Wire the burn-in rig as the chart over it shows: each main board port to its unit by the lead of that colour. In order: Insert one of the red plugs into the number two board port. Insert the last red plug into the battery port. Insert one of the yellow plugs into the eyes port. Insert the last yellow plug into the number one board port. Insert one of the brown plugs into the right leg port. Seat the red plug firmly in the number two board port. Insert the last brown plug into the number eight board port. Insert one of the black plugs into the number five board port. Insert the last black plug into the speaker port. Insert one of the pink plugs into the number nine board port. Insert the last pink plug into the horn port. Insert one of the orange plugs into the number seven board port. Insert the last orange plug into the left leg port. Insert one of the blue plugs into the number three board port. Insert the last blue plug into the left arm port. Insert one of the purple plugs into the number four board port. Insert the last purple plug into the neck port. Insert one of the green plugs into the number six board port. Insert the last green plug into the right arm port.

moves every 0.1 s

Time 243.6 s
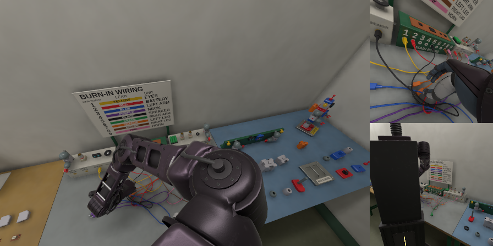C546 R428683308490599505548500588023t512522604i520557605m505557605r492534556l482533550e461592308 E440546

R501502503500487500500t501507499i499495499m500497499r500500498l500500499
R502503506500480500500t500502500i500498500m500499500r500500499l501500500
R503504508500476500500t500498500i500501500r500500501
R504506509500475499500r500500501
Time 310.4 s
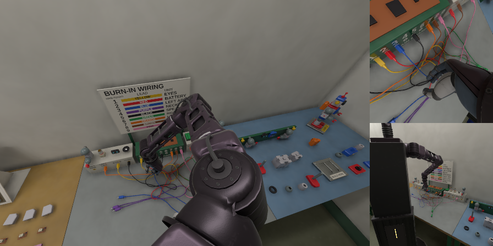C546 R453672326451582471576557531020t513523604i520555606m505556605r492533555l482533550e508579340 E440546

R475499481510472488500
R475498481512472490500
R475498481513471492500e455501486
R475499480514471493500
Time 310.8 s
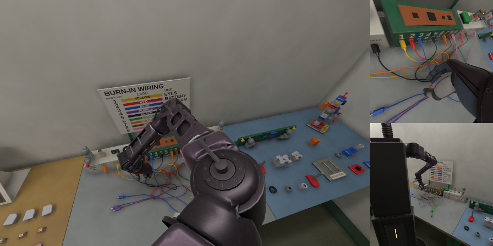C546 R444672319474592470564539566020t513523604i520555606m505556605r492533555l482533550e490580335 E440546

R475499480514471494500
R475499479515471496500
R475500479515471498500
R475502477516470499500
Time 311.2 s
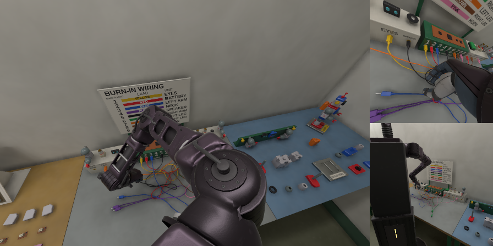C546 R435672312489598482533521592020t513523604i520555606m505556605r492533555l482533550e475581328 E440546

R473505476516470501500
R472509475515471503500
R475518477512476503500
R480524481509483503500
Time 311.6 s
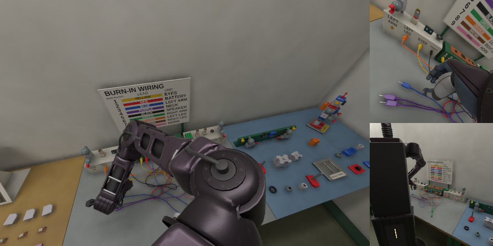C546 R425677304491600497498503600020t513523604i520555606m505556605r492533555l482533550e464586317 E440546

R489518489505491502500
hold
hold
hold
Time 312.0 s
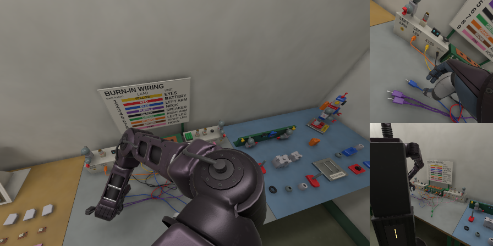C546 R423681303490599499492500600020t513523604i520555606m505556605r492533555l482533550e462589312 E440546

R500500499
R499501499500500500500t500497500i500503500m500503500
R494509501500499500500
R489519504
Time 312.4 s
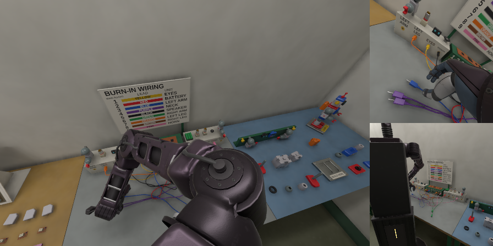C546 R421683303490599499492500600025t512521604i520558606m505558605r492533555l482533550e462590311 E440546

R486531504
R487537503e504532473
R492532501e507528476
R498521500
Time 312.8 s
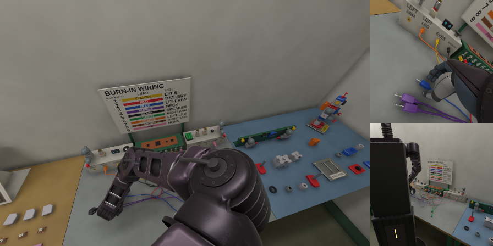C546 R417696305490599499492500600025t512520604i520558606m505558605r492533555l482533550e463600302 E440546

R500509499500499501500
hold
hold
Rt500505500i500494500m500496501
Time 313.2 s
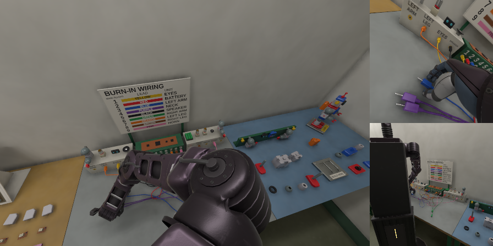C546 R417697305489599499491500600025t512521604i520558606m505558605r492533555l482533550e463602301 E440546

hold
Rt500505500i500494499m500496500
Rt500504500i500494500m500495500
Rt500503500i500495500m500495500
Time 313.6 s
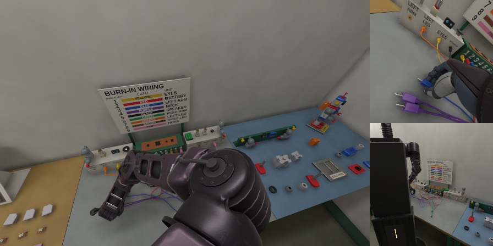C546 R417697305489599499491500600014t513526604i520551605m505554605r492533555l482533550e463602301 E440546

Rt500503500i500495500m500495500
Rt500499500i500499499m500495500
Rm500495500
Rt500504499i499497499m500499500
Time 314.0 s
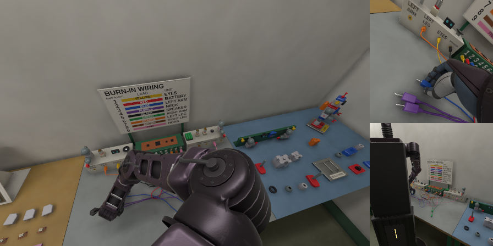C546 R417697305489599499491500600010t513525605i520548605m505548605r492533555l482533550e463602301 E440546

Rt501513497i499494499m500498499r500501499l500500499
Rt502519494i498491497m500496497r500500497l500500498
R500501499t502519493i498490496m499494496
R500500499m499492496r500500498l501500498
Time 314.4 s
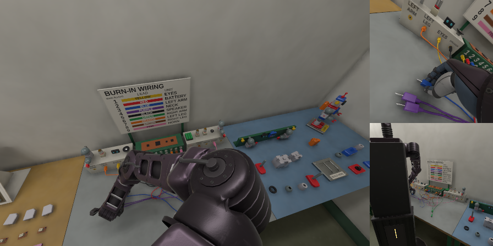C546 R417697305489599499491500600007t512529604i520547605m505549604r492533553l482533548e463602301 E440546

R500496499i498490496r500500498l501500498
R500488500m500493497r500500498
R500470500t502511497i498492498m500496499r500500498l500500498
R500452499i498492497r500500498l500500498
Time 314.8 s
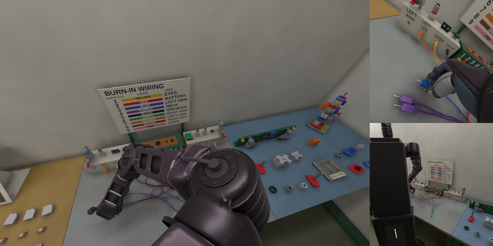C546 R417690305489599499491500600007t512529604i520547606m505549605r492533550l483533546e463599305 E440546

R500442499t502512496i498491497m500495498r500500498
R499439499t503515495i498490496m500494497r500501498l500500498e490450526
R499439499t503517494m500493497e485443518
R500440499i497490496l500501499e484439512
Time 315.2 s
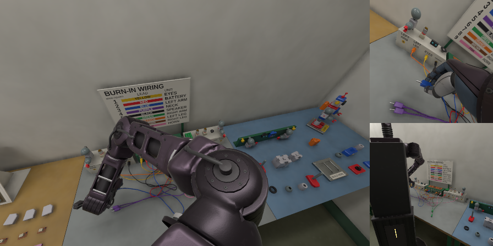C546 R417667305489599499490500600006t512529604i521547606m505549605r492534548l482533544e460580315 E440546

R501447499r499501499e489447508
R501457499i498489496e493457504
R500474500e496474501
R500488499
